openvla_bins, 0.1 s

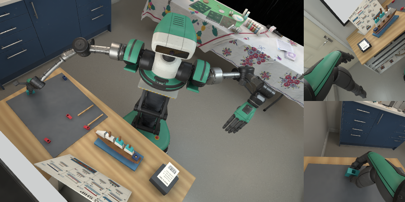R -812 -66 1250, -47 62 62, -43 -78 45, 12, tips 14 33 124, 24 59 126, 6 61 125, -10 40 63, -21 39 57. L 413 105 981, -17 56 81, 69 -52 50, 96, tips 15 12 123, 21 -106 124, 4 -106 125, -13 -107 122, -28 -104 102. Base. Camera 1146, 17 -56 -81

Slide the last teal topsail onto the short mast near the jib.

129 125 124 128 128 128 0 128 128 128 128 128 128 128 128 128 128 128 128 128 128 127 128 128 128 128 128 128 255 128 128 128 128 128 128 128 128 128 128 128 128 128 128 128 128 128 128
